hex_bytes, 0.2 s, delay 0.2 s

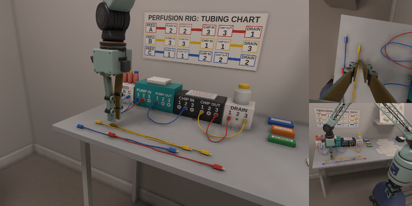R -137 293 711, 0 100 0, 44 0 90, 19. Base. Camera 343, 2 32 95, 100 -6 0

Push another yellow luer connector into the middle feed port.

7F383A847800800800DDE800800800
